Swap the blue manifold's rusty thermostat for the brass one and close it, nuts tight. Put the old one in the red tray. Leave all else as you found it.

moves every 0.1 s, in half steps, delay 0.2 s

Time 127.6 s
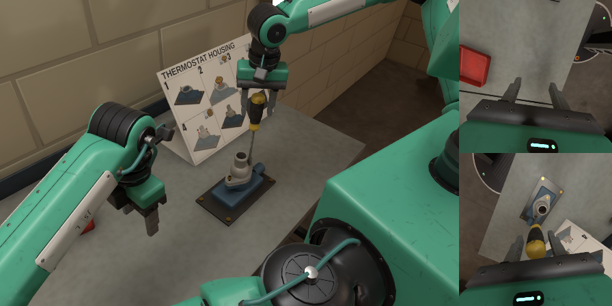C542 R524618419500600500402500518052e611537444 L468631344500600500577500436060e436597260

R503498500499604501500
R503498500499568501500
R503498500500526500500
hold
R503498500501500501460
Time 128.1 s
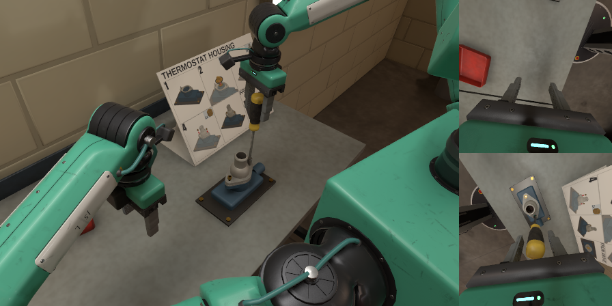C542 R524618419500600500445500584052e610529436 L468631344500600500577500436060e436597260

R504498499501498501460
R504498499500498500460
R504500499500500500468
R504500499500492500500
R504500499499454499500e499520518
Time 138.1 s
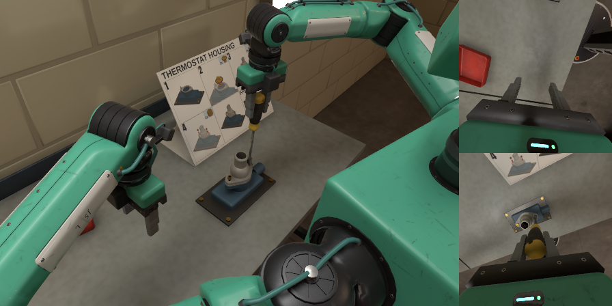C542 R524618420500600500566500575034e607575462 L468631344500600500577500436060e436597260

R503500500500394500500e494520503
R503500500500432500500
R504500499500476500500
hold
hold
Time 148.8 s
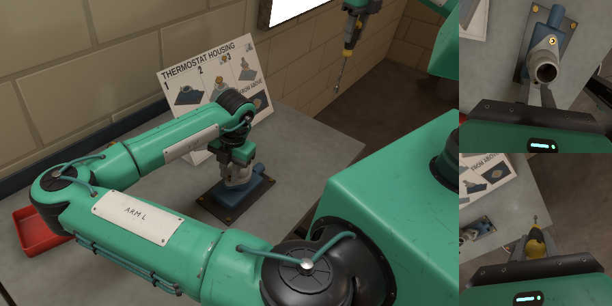C542 R594595484500600500582500557033e675575455 L510660402500600499586500449022e441612341

L500500497501500499478
hold
hold
hold
hold
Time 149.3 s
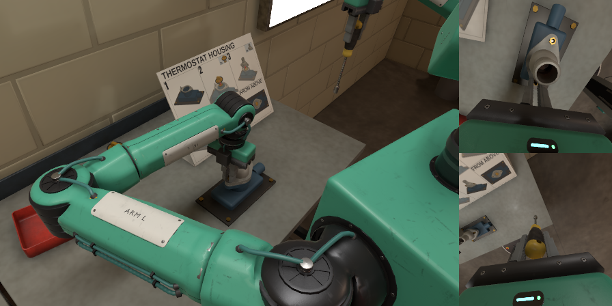C542 R594595484500600500582500557033e675575455 L510661402501600500586499449009e441612340

hold
L500498497500478500500e500492503
L501498496500458500500
L501498496500448500500
L501498496500448500500
L501498496500448500500
L501496496500452500500
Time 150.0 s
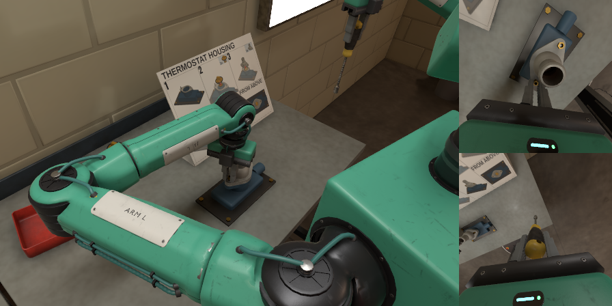C542 R594595484500600500582500557033e675575455 L510661402500600500597500476009e441611340

L500494497500470500500
L500494497
L500494497500498500500
hold
hold
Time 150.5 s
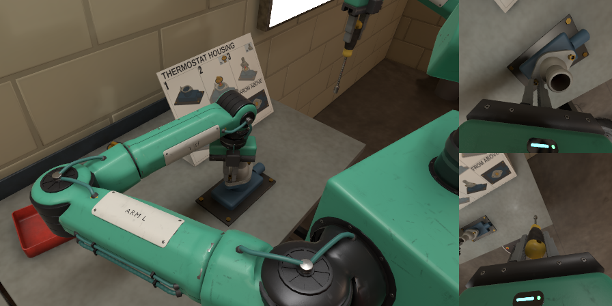C542 R594595484500600500582500557033e675575455 L511660402500600500600500504009e441612341

hold
L500488497
L500476497
L497466497500502500500
L490464499500504500500
L470472499500512500500
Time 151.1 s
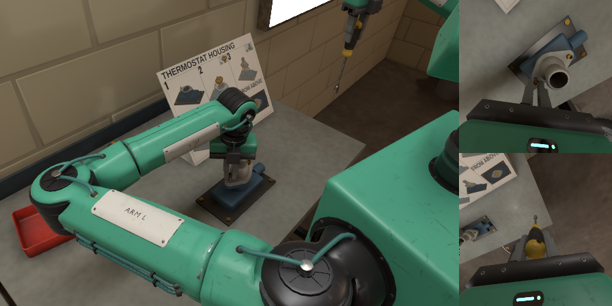C542 R594595484500600500582500557033e675575455 L511656402500600500600500504009e441610341

L450486499500522500500
L435506500500532500500
L425522502500538500500
L419548502501544501500
L417570502501550501500
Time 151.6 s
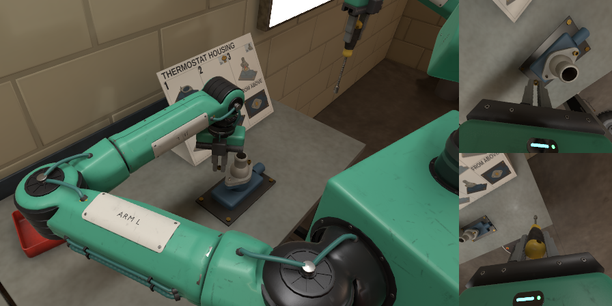C542 R594595484500600500582500557033e675575455 L499653402500600499599500484009e437608333

L417582502501552501500
L422584502501552501500
L441570500501540501500
R500498497 L460556500501528501500
L480548500
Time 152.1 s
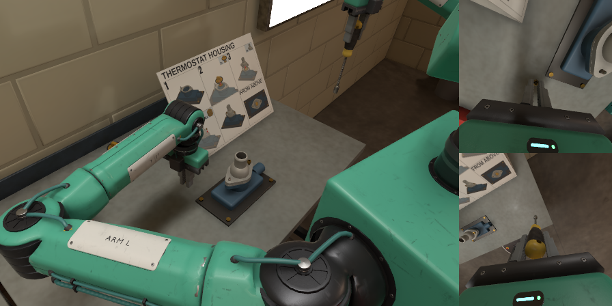C542 R594595484500600500582500557033e675575455 L479673403500600500582500443009e435616321

L493540499500504500500
L500524497500502500500
hold
hold
L500500497500500500513
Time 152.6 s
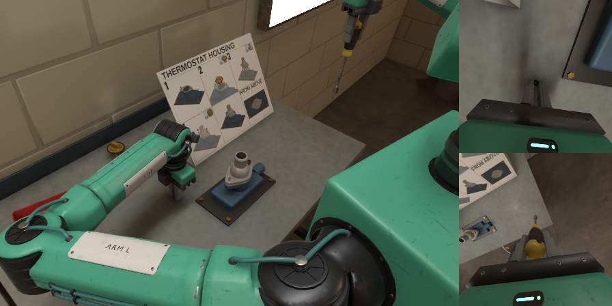C542 R594595484500600500582500557033e675575455 L475683403500600500576500436009e435619320

hold
hold
hold
L501492499
L501470499e499482504
L506446500
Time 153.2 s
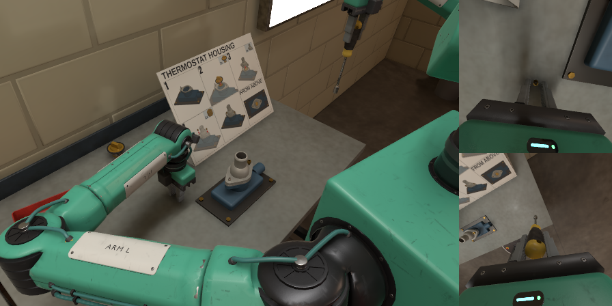C542 R594595484500600500582500557033e675575455 L475683403500600500576500436022e435619320

L518436504
L537438508500498500500
L558428515
L572418521
L582412522500498500500
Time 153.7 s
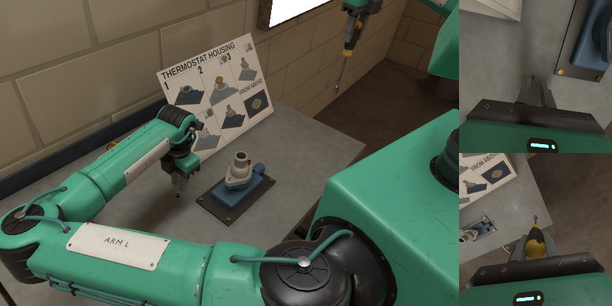C542 R593595484500600500582500557033e675575455 L480669405500600500577500436022e435612325

L582410522
L579416522
L578426521499498499500
L581446521e536470566
Re496496501 L584466524e543476568
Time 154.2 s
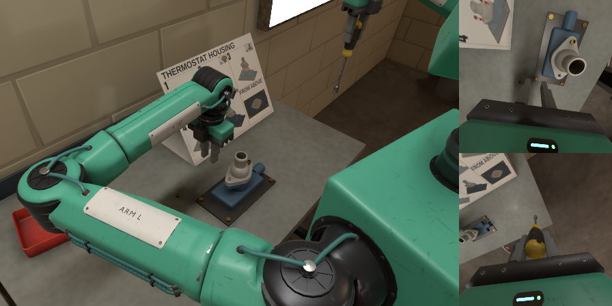C542 R594595484500600500582500557033e675575455 L501647412499600500578500437022e442603344

L582488522501498499500
L575506521
L552522515
L533536507
L516554501
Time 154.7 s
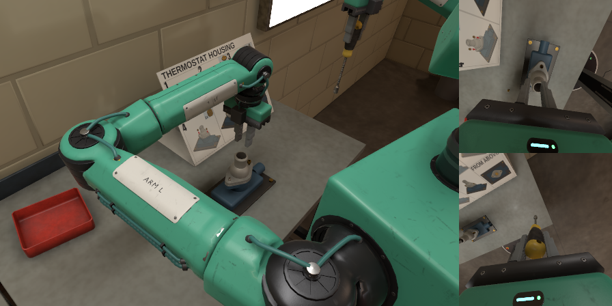C542 R594595484500600500582500557033e675574455 L521642419500600500579500439022e453601359

L507562499
L503542497
L501514499
hold
hold
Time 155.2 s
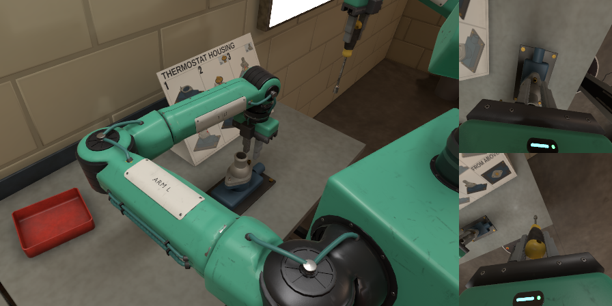C542 R593595484500600500582500557033e675574455 L525654420500600500579500439022e454607360

L497522497500498500500
L497542497
L499534499
L499510499501500501500
L500498497
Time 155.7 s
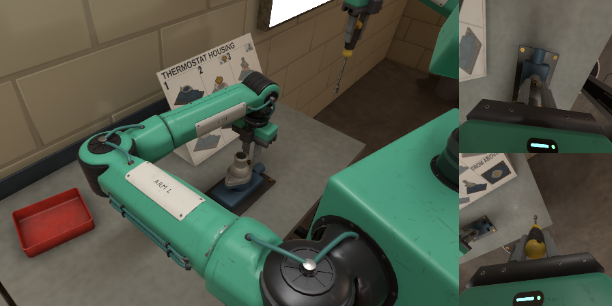C542 R594595484500600500582500557033e675574455 L525660420500600500579499439022e454610360

hold
hold
L500498497500500500478
hold
hold
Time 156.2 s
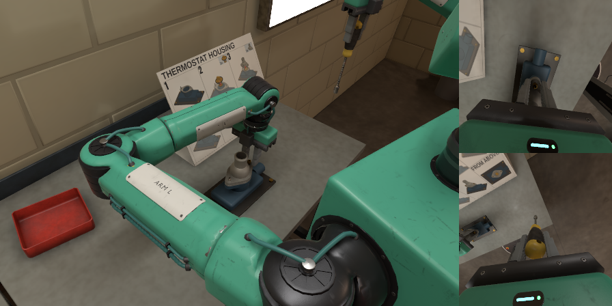C542 R594595484500600500582500557033e675574455 L525661420500600500579500439022e454610360

hold
hold
hold
L499498499500474500500
L499498499500448500500
L497498497501438499500
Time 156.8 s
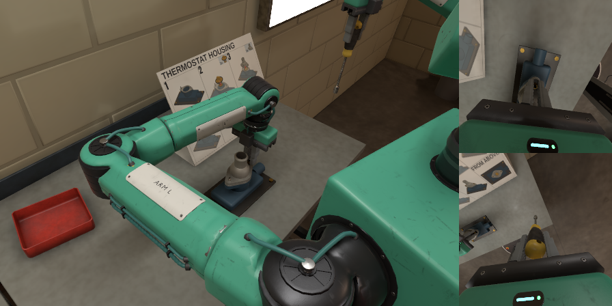C542 R594595484500600500582500557033e675574455 L525661420499600500584500445009e454610360

L497498497501438499500
L497498497500438500500
L497498497500442500500
L499496499500464500500
L499494499500486500500
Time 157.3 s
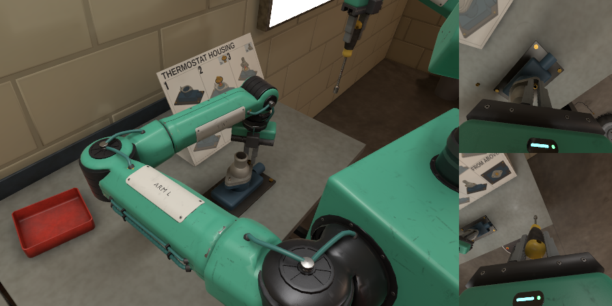C542 R594595484500600500582500557033e675574455 L524660420499600500600501498009e454612360

L500494497
hold
hold
hold
L500486497
L500476497
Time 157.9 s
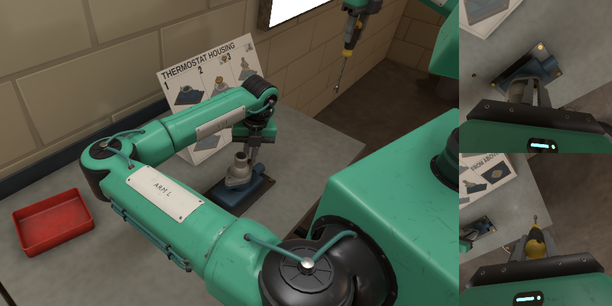C542 R594595484500600500582500557033e675574455 L524660420499600500600501504009e454612360

L501466499
L507462499500504500500
L523470506500512500500
L541486513500520500500
L564506524500532500500
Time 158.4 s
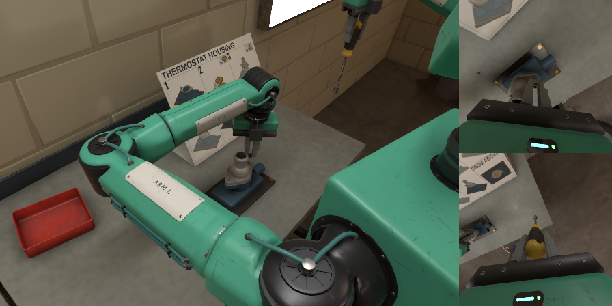C542 R594595484500600500582500557033e675574455 L525653420499600500600501502009e456608362

L581524529500542500500
L589546532500550500500
L585564531501552499500
L575580527501554499500
L561586521503550500500
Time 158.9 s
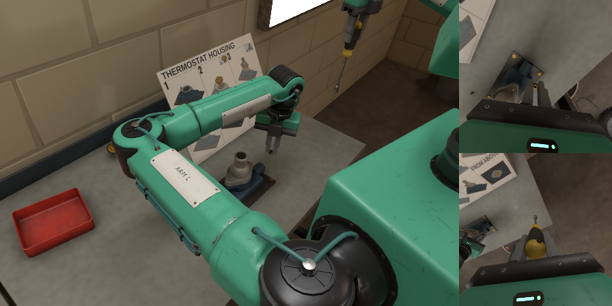C542 R594595484500600500582500557033e675574455 L544659428499600499594500467009e471611376

L541576513503538500500
L524560507501524499500
L510550501501512499500
L503540500
L500524497
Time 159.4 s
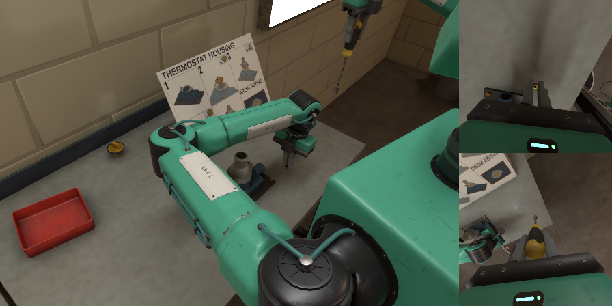C542 R594595484500600500582500557033e675574455 L556679433500600500578500437009e481620380

hold
hold
L500500497500500500513
hold
hold
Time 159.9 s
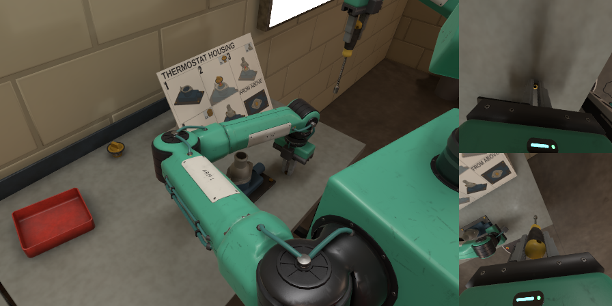C542 R594595484500600500582500557033e675574455 L556683433500600500577500436013e481621380

hold
L499476496
L499442496
L496416496500500500540
L493410493500500500540
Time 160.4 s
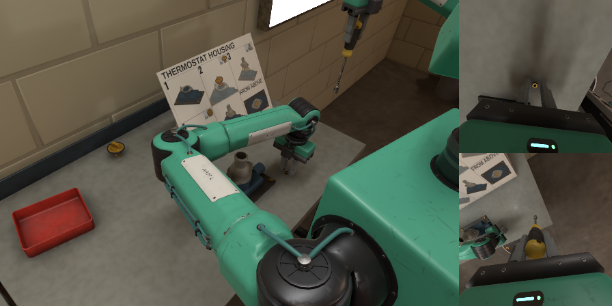C542 R594595484500600500582500557033e675574455 L556678433500600500577500436022e480619380

L480412486500500500540
L462418476500500500525
L443422466
L431420459
L423426455
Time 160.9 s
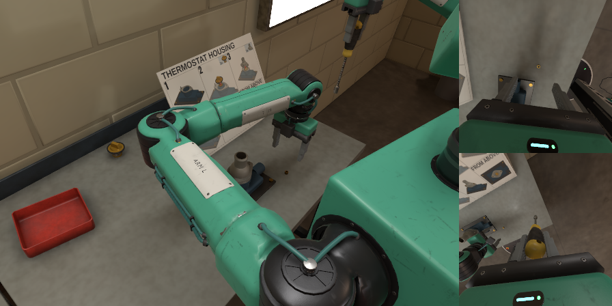C542 R594595484500600500582500557033e675574455 L549656429500600501577501436075e472607377

L423436455
L421452452
L416470451
L419486454
L432496461
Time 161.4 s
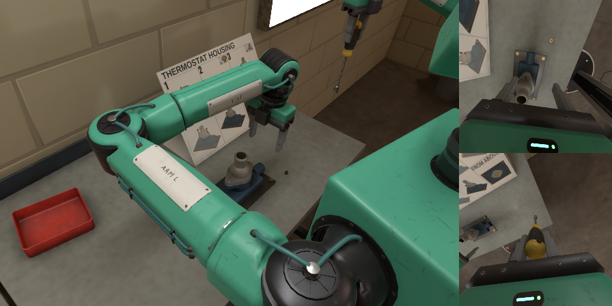C542 R594595484500600500582500557033e675574455 L528641417500600501577501436075e455600362

L452508472
L474520483
L490520493
L497510497
hold
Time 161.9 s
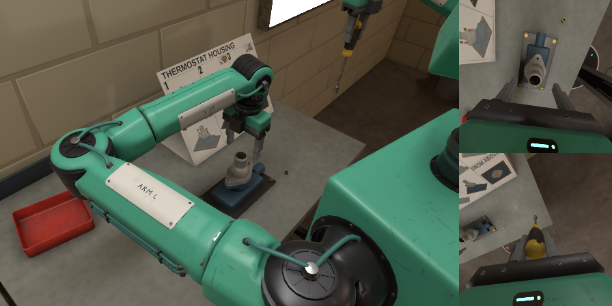C542 R594595484500600500582500557033e675574455 L517644411500600500577500436075e447602352

hold
L499524496500502500500
L499550496
L499560496
L499554499
